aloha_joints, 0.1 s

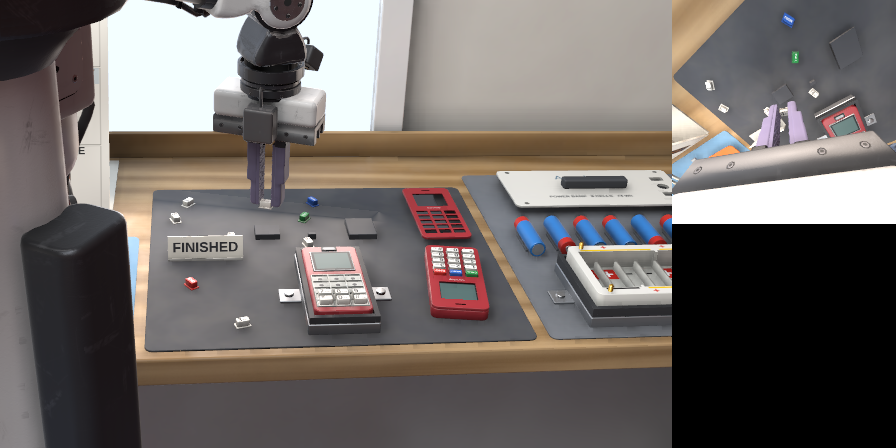R joints -56 104 102 97 77 76 -49, 766 82 56, 1 0 -100, 20 -98 0, 12. Torso joints 595. Base. Camera -142 -391 554, 82 35 -46, 42 -91 5
[-0.971, 1.822, 1.785, 1.688, 1.347, 1.334, -0.862, 0.11, 0.595, 0.000, 0.000, 0.000]

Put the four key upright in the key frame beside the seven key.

[-0.979, 1.864, 1.778, 1.871, 1.344, 1.288, -1.185, 0.08, 0.595, 0.000, 0.000, 0.000]
